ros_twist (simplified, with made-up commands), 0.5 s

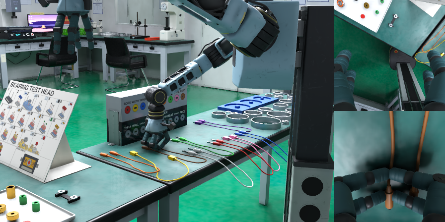R 425 -288 -9, -1 1 -100, 44 90 1, 0, tips 19 -6 108, 19 6 108, -19 10 107, -19 -11 107. L 522 227 442, 0 0 -100, 0 -100 0, 112, tips 19 66 131, 19 -66 131, -19 -66 131, -19 66 131. Base. Camera 69 1251 538, 19 -95 -24, -98 -20 0

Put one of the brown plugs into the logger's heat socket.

right_twist: {linear: {x: -0.002, y: -0.005, z: 0.160}, angular: {x: 0.00, y: 0.00, z: -0.49}}
right_gripper: {position: 0.000}
right_thumb: {thumb_x: 0.000, thumb_y: 0.000, thumb_z: 0.000}
right_index: {index_x: 0.000, index_y: 0.000, index_z: 0.000}
right_middle: {middle_x: 0.000, middle_y: 0.000, middle_z: 0.000}
right_ring: {ring_x: 0.000, ring_y: 0.000, ring_z: 0.000}
left_twist: {linear: {x: 0.000, y: -0.001, z: 0.000}, angular: {x: 0.00, y: 0.00, z: 0.00}}
left_gripper: {position: 0.112}
left_thumb: {thumb_x: 0.000, thumb_y: 0.000, thumb_z: 0.000}
left_index: {index_x: 0.000, index_y: 0.000, index_z: 0.000}
left_middle: {middle_x: 0.000, middle_y: 0.000, middle_z: 0.000}
left_ring: {ring_x: 0.000, ring_y: 0.000, ring_z: 0.000}
cmd_vel: {linear: {x: 0.000, y: 0.000}, angular: {z: 0.000}}
